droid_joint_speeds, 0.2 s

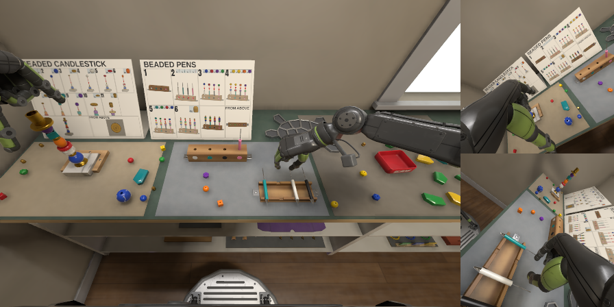R joints 87 57 -102 101 117 -48 -58, 448 -176 80, 5 4 -100, 7 100 4, 14, tips 15 27 124, 15 67 125, 7 44 74, -10 41 66, -21 39 60. L joints 15 107 24 128 103 -81 44, 339 319 367, 0 0 -100, -100 0 0, 72, tips 15 12 123, 16 -105 124, 6 -44 75, -10 -40 67, -21 -39 60. Torso joints 401. Base. Head 0 50. Camera 98 1 564, 64 0 -77, 0 -100 0

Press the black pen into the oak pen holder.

[-0.11, -0.01, 0.12, -0.52, 0.60, -0.78, -0.26, 0.85, 0.000, 0.000, 0.000, 0.000, 0.000, 0.000, 0.000, 0.000, 0.000, 0.000, 0.000, 0.000, 0.000, 0.000, 0.000, 0.00, 0.00, 0.00, 0.00, 0.00, 0.00, 0.00, 0.25, 0.000, 0.000, 0.000, 0.000, 0.000, 0.000, 0.000, 0.000, 0.000, 0.000, 0.000, 0.000, 0.000, 0.000, 0.000, 0.001, 0.000, 0.000, 0.00, 0.00, 0.00]
